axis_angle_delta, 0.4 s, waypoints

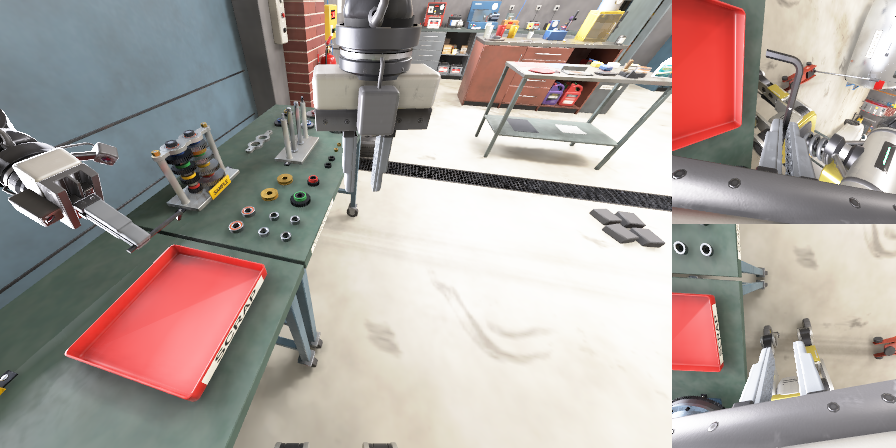R 367 -35 325, 0 0 -100, 4 -100 0, 23. L 338 291 245, -26 -71 -65, -22 -62 76, 6. Base. Head 0 45. Camera 121 0 490, 71 0 -71, 0 -100 0

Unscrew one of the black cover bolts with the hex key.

right position: 1.0 4.5 0.4; rotation: 0.51 -0.82 0.26 0.1
left position: -0.7 -12.9 1.8; rotation: -0.86 0.20 0.46 25.3; gripper: 0.0
base: 0.0 0.0 0.0
